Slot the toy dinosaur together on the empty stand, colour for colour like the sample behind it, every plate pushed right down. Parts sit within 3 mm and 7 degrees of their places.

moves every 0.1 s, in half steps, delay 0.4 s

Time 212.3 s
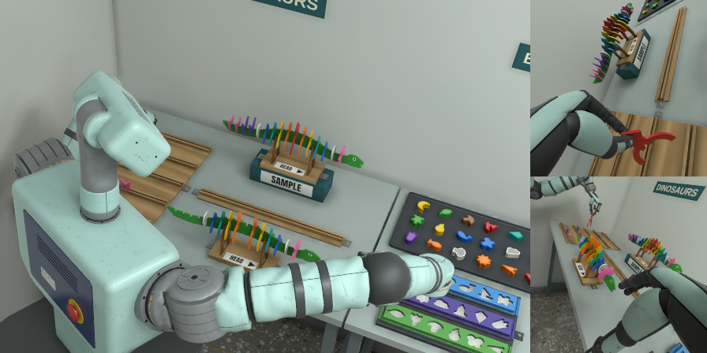C540 R569790514455589502471483594080t513490603i518589604m503590605e559712448 L439786625499600500414499450000t513468604i514455605m506463557e383786568

L582474431498532498500e548488524
L582476431498532498500e556488523
L582478431500534498500e561488520
L582478431500534498500e567486517
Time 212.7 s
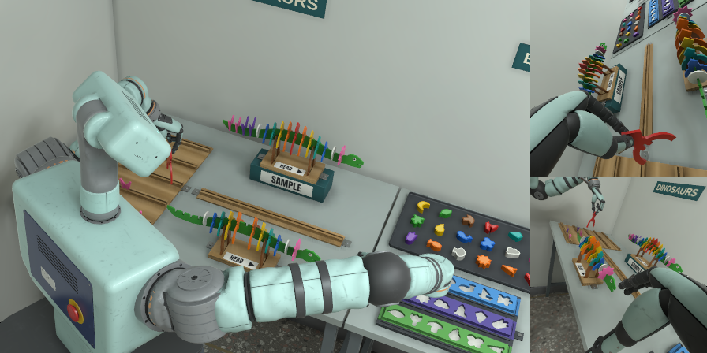C540 R569790514455589502471483594080t513490603i518589604m503590605e559712448 L457781610499600500404499473000t513468604i514455605m506463557e389784572

L582480431498532498500e574486512
L584482430498532498500e581486505
L582484433500532500500e582488497
L578490433500532500500e581490489
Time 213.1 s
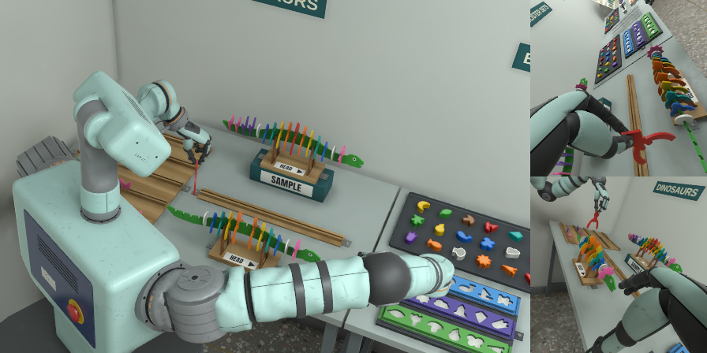C540 R569790514455589502471483594080t513490603i518589604m503590605e559712448 L475777595499600500400499497000t513468604i514455605m506463557e400781577

L569500440498528498500e572498480
L558508450498522498500e559504474
L540520464500516498500
L525532476500512498500
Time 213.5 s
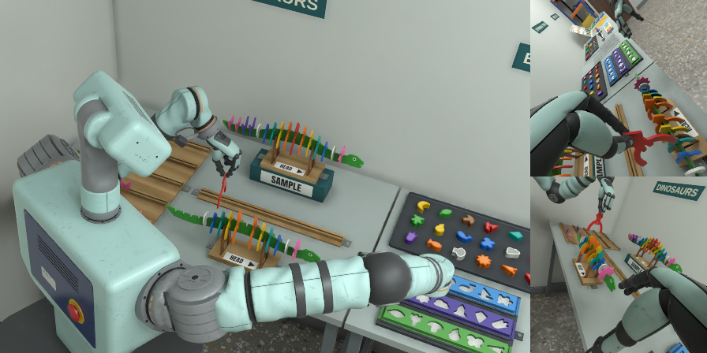C540 R569790514455589502471483594080t513490603i518589604m503590605e559712448 L494774580498600500402498521000t513468604i514455605m506463557e416778579

L512544486
L501550496
L498540498e496526468
L498526498
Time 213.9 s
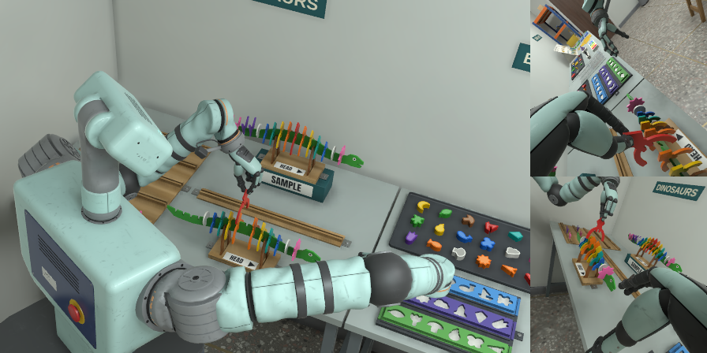C540 R569790513455589502471483594080t513490603i518589604m503590605e559712448 L505778571498600500407499536000t513468604i514455605m506463557e429778574

L498512500
L498502500
hold
hold
